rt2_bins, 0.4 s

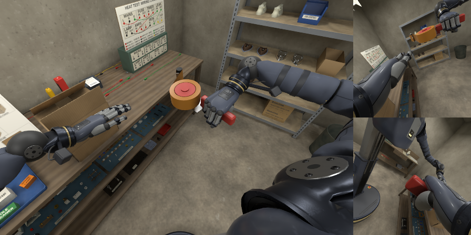R 348 -298 371, -8 31 -95, -23 92 32, 0, tips 17 58 103, 20 35 75, 5 33 75, -7 25 71, -18 27 73. L 488 -8 347, -2 -49 -87, -53 74 -41, 30, tips 55 -104 75, 27 -143 97, 4 -153 102, -18 -145 97, -40 -123 85. Base. Head -28 48. Camera 117 -37 781, 59 -32 -74, -47 -88 0

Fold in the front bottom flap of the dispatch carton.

0 128 128 128 128 128 128 255 128 128 128 128 128 128 128 128 128 128 128 128 128 128 128 128 128 128 128 128 128 178 128 128 128 128 128 128 128 128 128 128 128 128 128 128 128 145 128 135 128 128
